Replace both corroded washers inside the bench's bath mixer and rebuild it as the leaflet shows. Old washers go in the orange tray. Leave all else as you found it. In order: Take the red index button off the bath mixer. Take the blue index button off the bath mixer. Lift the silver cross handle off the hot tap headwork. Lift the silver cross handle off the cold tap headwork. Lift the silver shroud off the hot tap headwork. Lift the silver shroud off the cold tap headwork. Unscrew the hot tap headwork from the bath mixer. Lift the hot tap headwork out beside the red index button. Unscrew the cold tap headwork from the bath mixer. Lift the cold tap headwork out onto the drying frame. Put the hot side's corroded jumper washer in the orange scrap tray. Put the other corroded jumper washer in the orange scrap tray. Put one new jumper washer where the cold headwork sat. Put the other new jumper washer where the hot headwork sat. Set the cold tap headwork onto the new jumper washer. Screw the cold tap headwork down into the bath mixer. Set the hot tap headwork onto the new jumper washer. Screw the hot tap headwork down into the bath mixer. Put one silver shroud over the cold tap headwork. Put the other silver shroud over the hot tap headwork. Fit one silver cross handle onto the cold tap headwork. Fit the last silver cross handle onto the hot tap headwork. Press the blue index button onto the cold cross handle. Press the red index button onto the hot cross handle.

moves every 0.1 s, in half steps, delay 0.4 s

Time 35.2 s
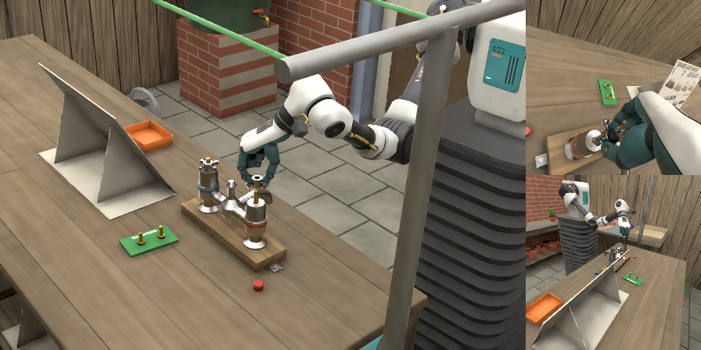C530 R502683565500600500400500504009t515530624i516564624m506544566r490541558l479540553e581680601

R539548529500462500500t501515496i502485496r500501499
R535574526500464500500
R533596524500466498500
R531604524500470498500
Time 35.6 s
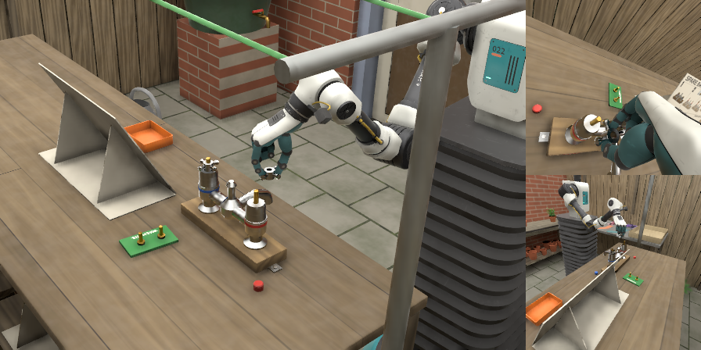C530 R510684571499600500403499477009t515530624i516564624m506545563r490542557l478541551e585687608

R531608524500470500500
R530606522498472500500
R524598519500476500500
R518584514500482500500
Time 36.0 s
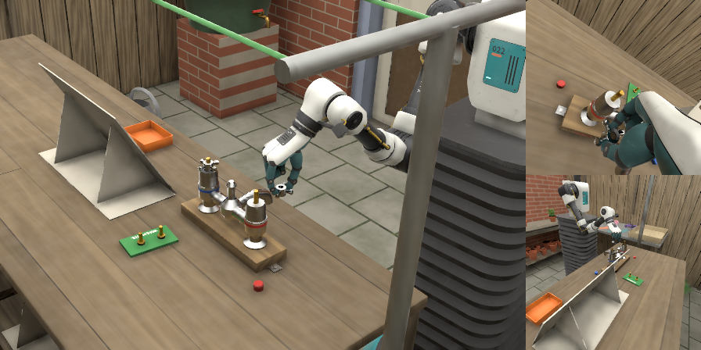C530 R516703576500600501411500454008t515531624i515563625m506545562r490543556l478542551e593698623

R511566505500490500500
R506546501t501511497i502489497
R502522498t500504499i500496499
Rt500499500i500501500
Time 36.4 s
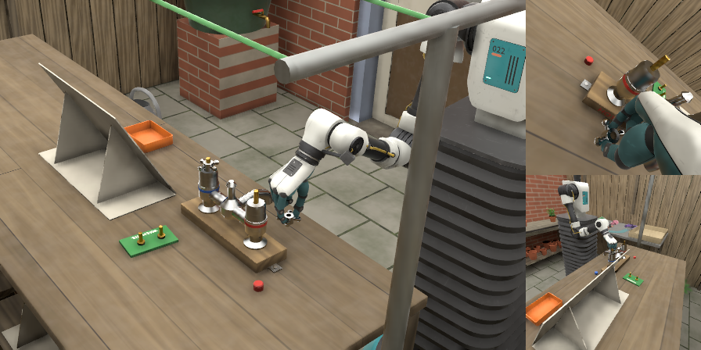C530 R521723580500600501421500439008t515531624i515563625m506545562r490543556l478542551e600704637

Rt500497500i500503500
Rt500495500i500505500
Rt500490500i500510500m500499505r500500503l500499504
Rt500492500i500507500m500499506r500499504l500499503
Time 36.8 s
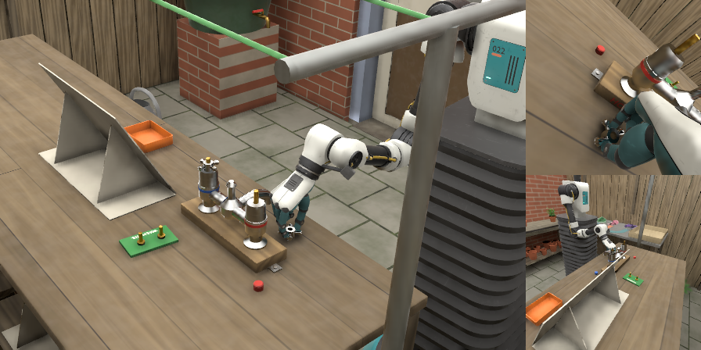C530 R522729580500600500422500438010t515529624i515564625m506545562r490543556l478542551e602705639

Rm500500507r500498507l501498506
Rm500500506r500499504l500499503
Rm500500505r500501503l500500503
Rm500499504r500500502l500500502
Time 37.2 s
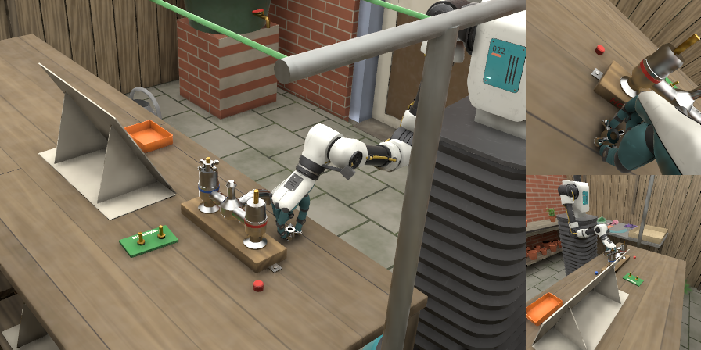C530 R522729580500600500422500438022t515521624i515573625m506544566r490542558l478541553e602705639

hold
hold
R500474498r500500502l501500501
R498446498r500500502
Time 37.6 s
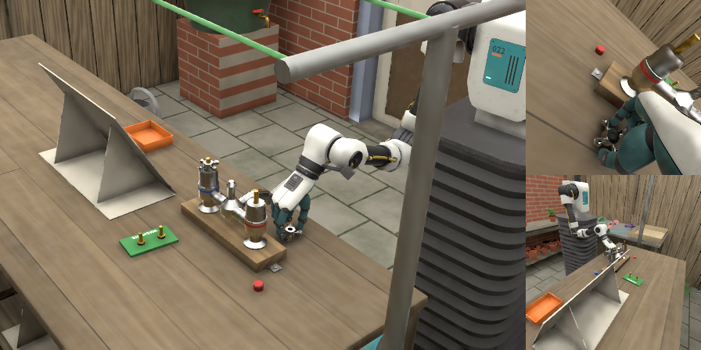C530 R522729580500600500422500438024t515519624i515574625m506543573r490541564l478540558e602705639

R488426503500506502500r500499501
R475420509500512500500r500499501l500499501
R460412515500520500500
R452408516500522500500
R448404518500524500500
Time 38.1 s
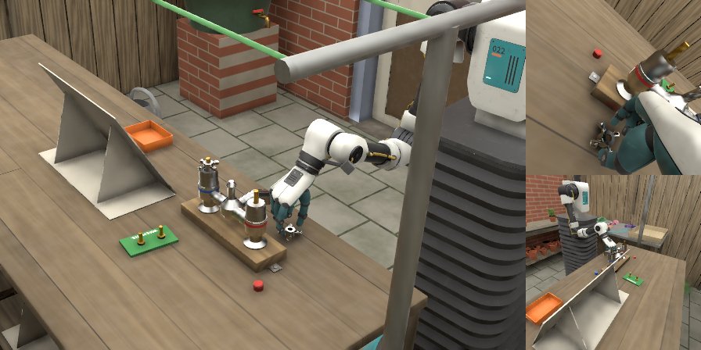C530 R521722580500600500421500438024t515519624i515574625m506543574r490541566l479540559e599704637

R447404520500526500500
R445406520500526500500
R443412521502528500500
R433428524502532500500
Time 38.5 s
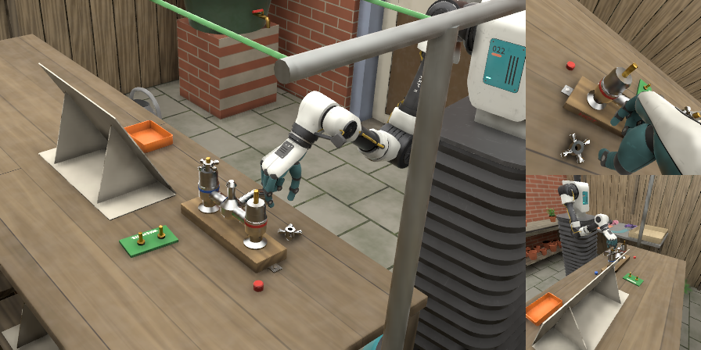C530 R512704583500600500414500450024t515519624i515574625m506543574r490540566l479539560e585699634

R426450527500534500500
R420476529500536500500
R420498529500538502500
R424514527502536502500
